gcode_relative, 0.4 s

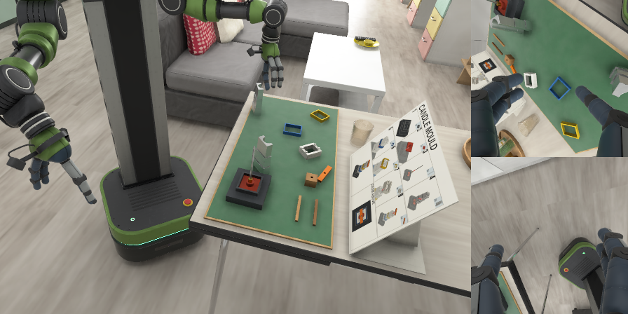R 600 -289 950, 13 -1 -99, -75 -66 -9, 126, tips 0 -75 146, 12 74 147, -12 74 147. L 325 410 941, 55 -13 -83, -81 14 -56, 72, tips 0 45 145, 12 -44 146, -12 -44 146. Base. Camera 1228 -200 1518, -67 36 -65, 43 90 6

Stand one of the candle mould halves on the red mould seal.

T2 G91 G1 X-46.6 Y6.7 Z-1.9 A4.9 B15.5 C-3.0 S74.2
T2 M100 (thumb) 0.0 1.0 -0.1
